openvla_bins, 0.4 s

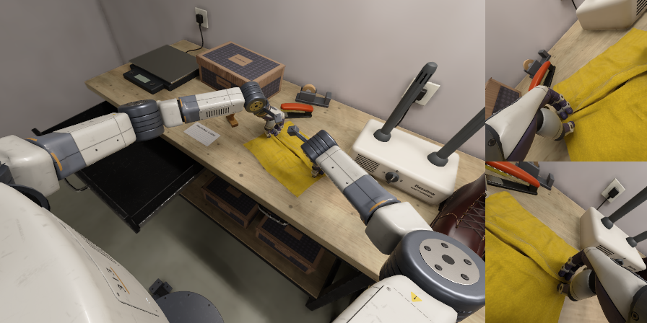R 255 34 754, -4 64 77, 78 -46 42, 11, tips 15 30 126, 24 56 126, 6 57 125, -10 40 66, -21 39 60. L 114 -109 867, -4 64 76, -79 45 -42, 11, tips 15 -31 125, 23 -59 125, 6 -55 125, -10 -40 66, -22 -39 60. Base. Camera 1510, 3 -64 -77

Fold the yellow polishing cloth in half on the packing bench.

128 128 128 128 128 128 0 129 134 128 127 123 127 128 122 128 128 128 128 128 128 128 128 128 128 128 128 128 0 128 124 128 129 133 128 128 133 128 128 128 128 128 128 128 128 128 128
